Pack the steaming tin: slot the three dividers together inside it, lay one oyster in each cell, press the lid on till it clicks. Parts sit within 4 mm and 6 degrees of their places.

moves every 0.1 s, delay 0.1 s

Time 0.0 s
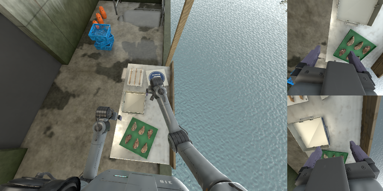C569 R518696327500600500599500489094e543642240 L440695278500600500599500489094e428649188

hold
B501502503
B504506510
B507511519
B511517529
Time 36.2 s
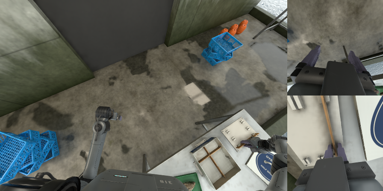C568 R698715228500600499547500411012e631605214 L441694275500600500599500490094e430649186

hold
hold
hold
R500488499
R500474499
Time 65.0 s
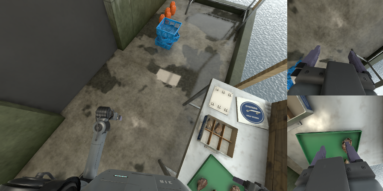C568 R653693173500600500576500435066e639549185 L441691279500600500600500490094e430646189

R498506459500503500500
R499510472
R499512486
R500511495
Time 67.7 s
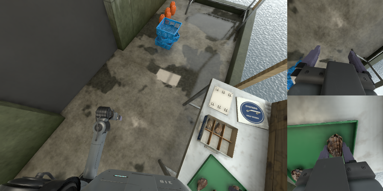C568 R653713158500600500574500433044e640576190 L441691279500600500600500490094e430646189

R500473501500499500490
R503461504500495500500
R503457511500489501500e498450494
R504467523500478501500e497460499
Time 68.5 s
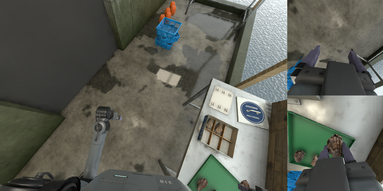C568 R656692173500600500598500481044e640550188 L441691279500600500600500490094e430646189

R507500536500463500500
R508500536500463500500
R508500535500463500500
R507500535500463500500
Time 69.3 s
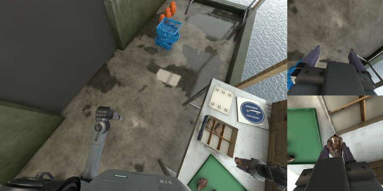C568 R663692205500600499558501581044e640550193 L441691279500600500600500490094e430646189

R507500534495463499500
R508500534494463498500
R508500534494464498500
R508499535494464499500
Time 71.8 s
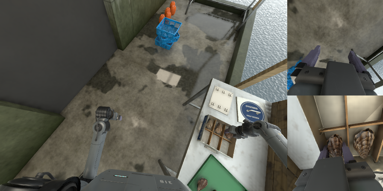C568 R673710251518598489415521548044e636594206 L441691279500600500600500490094e430646189

R500503500
hold
hold
R500500500500500500510
R500500500500500501504
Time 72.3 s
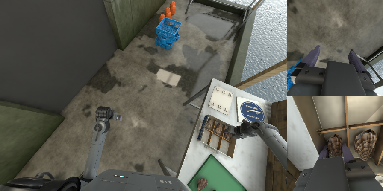C568 R673711251518598489415521548044e635596207 L441691279500600500600500490094e430646189

hold
hold
hold
R500500500
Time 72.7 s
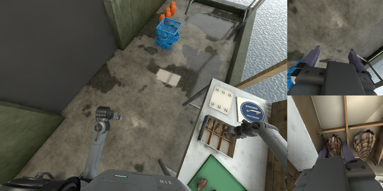C568 R673711251517598490415520548048e635596207 L441691279500600500600500490094e430646189

hold
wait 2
R500487500
R500473499
R499461497
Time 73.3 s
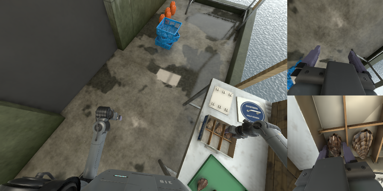C568 R673708251517598490415520548048e636594207 L441691279500600500600500490094e430646189

R494458493500501500518
R483469481501503501500
R471485468502505502500
R464496461502506503500
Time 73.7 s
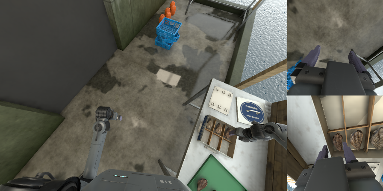C568 R668693245517598490416520551058e641577200 L441691279500600500600500490094e430646189

R463499461502506503500
R464500461502505503500
R464500460502505503500e498473494
R464501460502506503500e498480495
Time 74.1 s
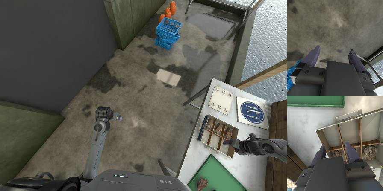C568 R652692227513599492420515558066e641559197 L441691279500600500600500490094e430646189

R465500462502506502500
R465500461502506502500
R464501461502506503500
R464500461501505503500
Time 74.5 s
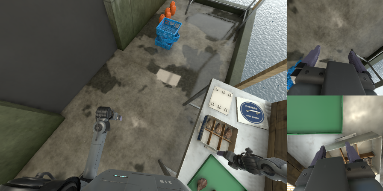C568 R636693210509599494426510566066e641551196 L441692279500600500600500490094e430646189

R464500461502505502500
R465500461502506502500
R465500461502506502500
R465500462502505502500
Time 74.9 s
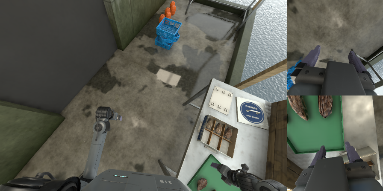C568 R620693192505600496432506573066e640550196 L441692279500600500600500490094e430646189

R464501462502505503500
R464501462502506503500
R466501463502506502500
R474506471502504501500
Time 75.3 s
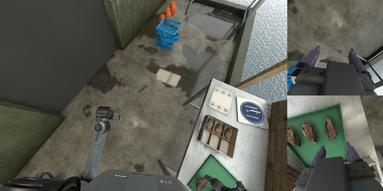C568 R604693175501600499438502578066e641557194 L441692279500600500600500490094e430646189

R482511481501503501500
R491512491
R498510498
R501506500
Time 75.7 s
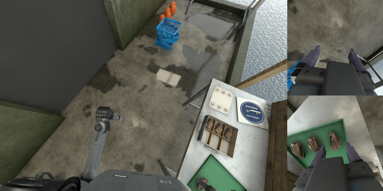C568 R597697168500600500441500581066e641568190 L441691279500600500600500490094e430646189

hold
hold
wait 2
R502509502
R505519503
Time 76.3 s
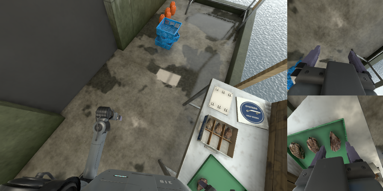C568 R598699168500600500441500581066e641569190 L441692279500600500600500490094e430646189

R504524502
R502525501
R501522500
R500517500
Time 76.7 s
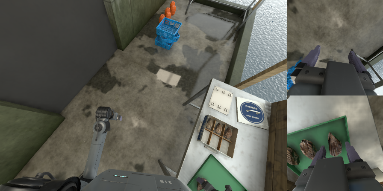C568 R599709169500600500441500581066e640576188 L441692279500600500600500490094e430646189

R500509500
R500503500
R501500500
R501500500500500500472
hold
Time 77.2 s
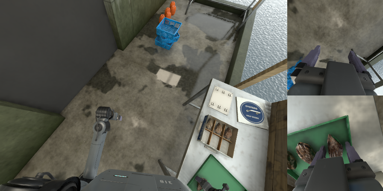C568 R599713169500600500441500581066e639580188 L441692279500600500600500490094e430646189

hold
hold
hold
hold
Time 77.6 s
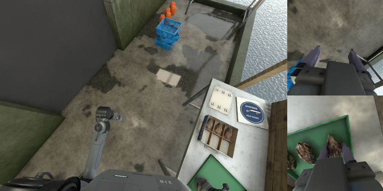C568 R599713169500600500441500581044e639580188 L441692279500600500600500490094e430646189

hold
R500500500500500500492
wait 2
R500487500
R500473501
R502462504500504500500
R503457509500510500500
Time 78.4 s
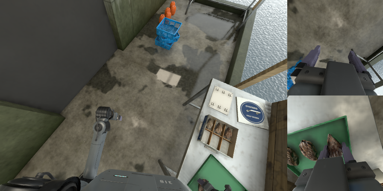C568 R599707169500600500441500581044e640575189 L441691279500600500600500490094e430646189

R507468520500521500500
R510483531501531500500
R511494536500536500500
R511498535500537501500
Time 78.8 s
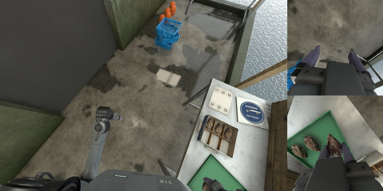C568 R602693177500600500468500595044e641559193 L441692279500600500600500490094e430646189

R512500535500537500500
R512500535500536500500
R512500536500536500500
R512500535500537500500
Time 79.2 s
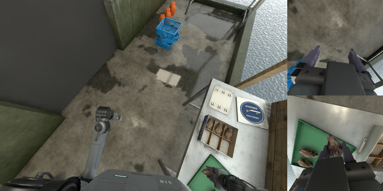C568 R607693193500600500523500597044e641554195 L441691279500600500600500490094e430646189

R512500535500537500500
R512500535500537500500
R512500536500537500500
R511500536500537500500
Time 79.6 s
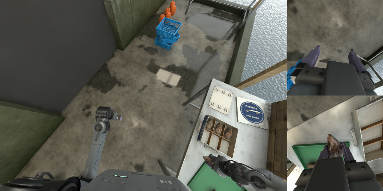C568 R613693209500600500571500570044e641553194 L441692279500600500600500490094e430646189

R511500535500537500500
R511500535500537500500
R512500535500537500500
R512500535500536500500
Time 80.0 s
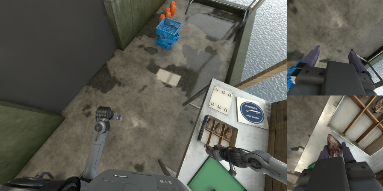C568 R618693225500600500598500521044e641558195 L441692279500600500600500490094e430646189

R511500534500536500500
R511502533500534500500
R508510526500527500500
R505516517500519500500
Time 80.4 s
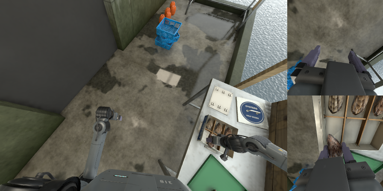C568 R623693240500600500594500467044e642565196 L441692279500600500600500490094e430646189

R502515509500510500500
R501511503
R501506500
hold
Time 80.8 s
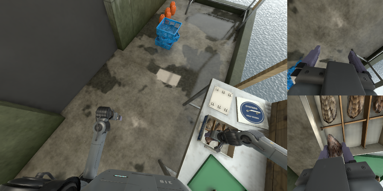C568 R624699245500600500587500451044e641573199 L441691279500600500600500490094e430646189

hold
hold
hold
R501509499
R501518499
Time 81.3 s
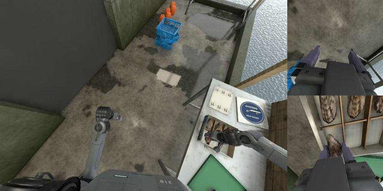C568 R624700244500600500587500451044e641574199 L441692279500600500600500490094e430646189

R500521499
R500519500
R500518500
R500515500
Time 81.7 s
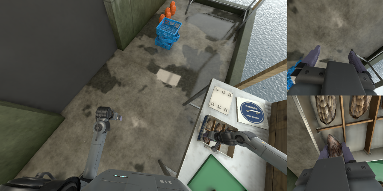C568 R624708244500600500587500451044e640580200 L441691279500600500600500490094e430646189

R500509500
hold
R500500500
hold
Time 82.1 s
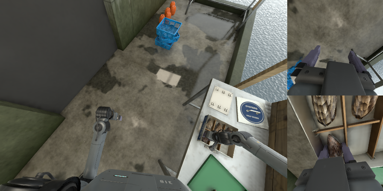C568 R625713244500600500587500451044e639584200 L441692279500600500600500490094e430646189

R499500500500500500510
R499500500500500500504
R500500500
hold
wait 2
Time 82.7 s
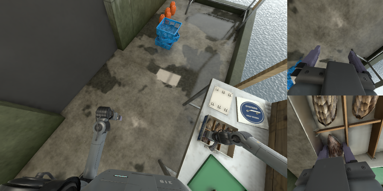C568 R624713244500600500587500451048e639584200 L441692279500600500600500490094e430646189

hold
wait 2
R500488500
R500474500
R501463499
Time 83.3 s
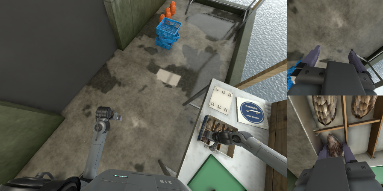C568 R624711244500600500587500451048e640582200 L441691279500600500600500490094e430646189

R499458494500501500518
R497467478500502500500
R496482460500504500500
R495493451500505500500e498469489
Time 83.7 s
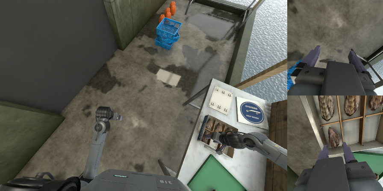C568 R624695240501600500586500450048e642566197 L441692279500600500600500490094e430646189

R495498449500505500500 Le500502500
R494499450500505501500
R495500449500505500500
R495501449500505500500
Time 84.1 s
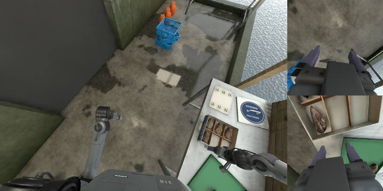C568 R622692218500600500582500443066e641553193 L441691279500600500600500490094e430646189

R495500449500504500500
R494500450500504500500
R495500450500505500500
R495500449500505500500
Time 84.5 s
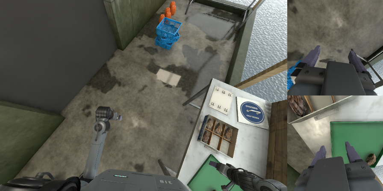C568 R619692195501600500578499437066e640549193 L441691279500600500600500490094e430646189

R495500449500505500500
R495500450501505500500
R494500450501505500500
R495500450500505500500
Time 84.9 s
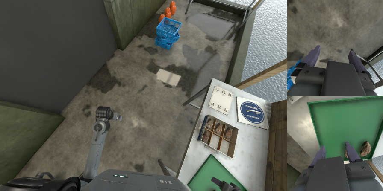C568 R617692173500600500573500432066e640553192 L441691279500600500600500490094e430646189

R495501453500504500500
R496506464500503500500
R497512476500502500500
R498513489
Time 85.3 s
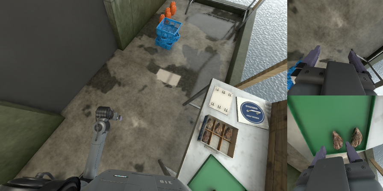C568 R615693153500600500568500427066e641563189 L441691278500600500600500490094e430646189

R499510496500501500500
hold
hold
hold
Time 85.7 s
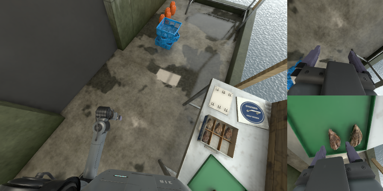C568 R614697150500600500567500426066e641569188 L441691279500600500600500490094e430646189

hold
hold
R501510501500498500500
R501520502499496500500
R499525502499497500500
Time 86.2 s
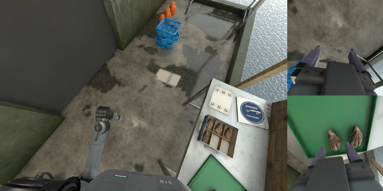C568 R615700150500600500569500428066e640570188 L441691279500600500600500490094e430646189

R500525502500498500500
R500522501
R500517500
R500510500
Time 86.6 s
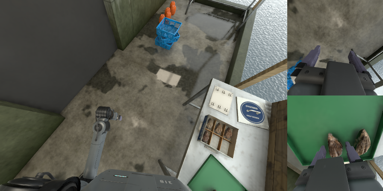C568 R615711150500600500571500429066e639579187 L441691279500600500600500490094e430646189

hold
hold
R500500500500500500472
R500500500
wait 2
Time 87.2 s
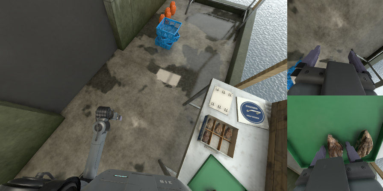C568 R615712150500600500571500429066e639581187 L441691279500600500600500490094e430646189

hold
hold
hold
hold
R500500500500500500492
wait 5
R500487500
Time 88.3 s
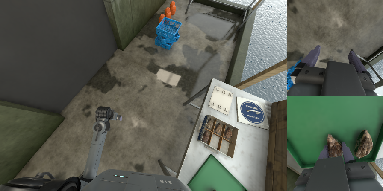C568 R615712150500600500571500429044e639581186 L441691279500600500600500490094e430646189

R500473500
R503461504500499500500
R504457512
R508468527500498500500
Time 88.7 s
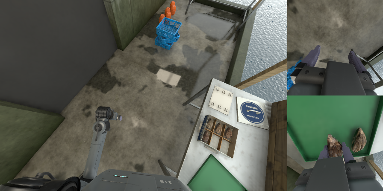C568 R615702151500600500571499430044e640571188 L441691279500600500600500490094e430646189

R513483541500496500500
R515494549500495500500
R516499551500495500500e497475501
R516500551500495501500
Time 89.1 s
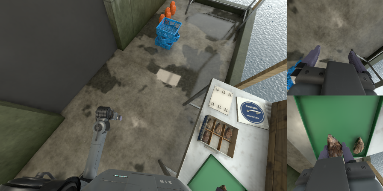C568 R620692167501600500575499434044e641554192 L441691279500600500600500490094e430646189

R516500551500496501500
R517500550500496500500
R517500550500495500500
R516500550500495500500
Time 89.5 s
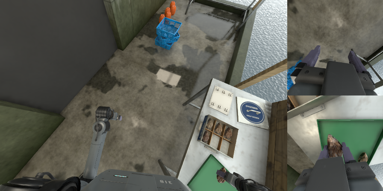C568 R627692190500600500579500439044e640548192 L441691279500600500600500490094e430646189

R516500550500496499500
R516500551500496500500
R516500551500495500500
R516500550500495500500
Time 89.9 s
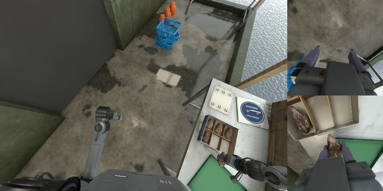C568 R634692212500600500583500445044e640550193 L441691279500600500600500490094e430646189

R514502547500496500500
R511509535500497500500
R507516522500498499500
R503516510
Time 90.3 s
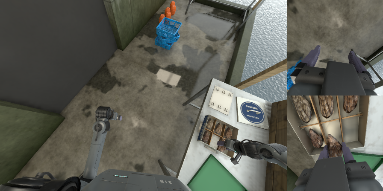C568 R641694232500600500587500450044e641559195 L441691279500600500600500490094e430646189

R501512503
R500506500
hold
hold
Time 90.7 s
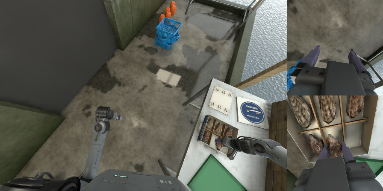C568 R641699235501600500587499451044e642565196 L441691279500600500600500490094e430646189

hold
hold
R500509500500500501500
R500518500
R499521499
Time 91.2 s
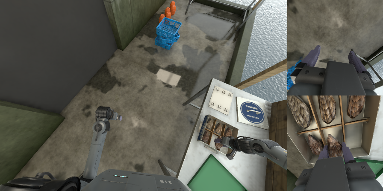C568 R641702235500600500587500451044e642567196 L441691279500600500600500490094e430646189

R500520499
R501518500
R500515500
R500509500
